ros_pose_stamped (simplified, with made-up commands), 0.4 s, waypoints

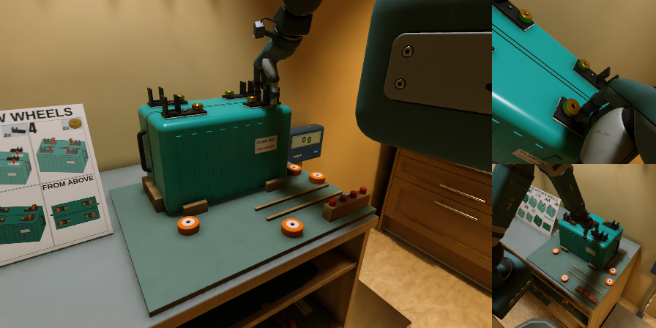R 541 -143 271, -3 1 -100, 95 -31 -3, 46, tips 15 6 124, 13 91 125, 7 44 74. Base. Camera 57 334 399, 69 -60 -41, -65 -76 1
pose: {position: {x: 0.5409, y: -0.1425, z: 0.2712}, orientation: {x: -0.810, y: -0.586, z: 0.009, w: 0.014}}
gripper: {position: 0.0458}
thumb: {thumb_x: 0.0146, thumb_y: 0.0063, thumb_z: 0.1241}
index: {index_x: 0.0128, index_y: 0.0905, index_z: 0.1250}
middle: {middle_x: 0.0065, middle_y: 0.0437, middle_z: 0.0740}
base: {forward: 0.0000, left: 0.0000, turn_left: 0.000}

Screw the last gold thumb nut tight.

pose: {position: {x: 0.5495, y: -0.1178, z: 0.2705}, orientation: {x: -0.796, y: -0.606, z: 0.009, w: 0.013}}
gripper: {position: 0.0429}
thumb: {thumb_x: 0.0146, thumb_y: 0.0064, thumb_z: 0.1241}
index: {index_x: 0.0160, index_y: 0.0842, index_z: 0.1250}
middle: {middle_x: 0.0065, middle_y: 0.0437, middle_z: 0.0741}
base: {forward: -0.0001, left: 0.0000, turn_left: 0.000}
